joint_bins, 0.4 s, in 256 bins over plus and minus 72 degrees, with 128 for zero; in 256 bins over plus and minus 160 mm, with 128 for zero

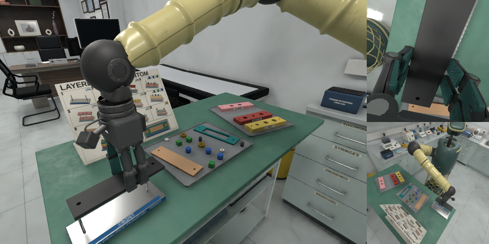R joints 121 6 62 94 -59 -67 -2, 687 173 144, 1 -1 -100, 97 -25 1, 56. Torso joints 625. Camera 404 385 431, 48 -75 -44, -85 -53 -2

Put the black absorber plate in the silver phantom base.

125 127 128 121 127 126 123 99 128
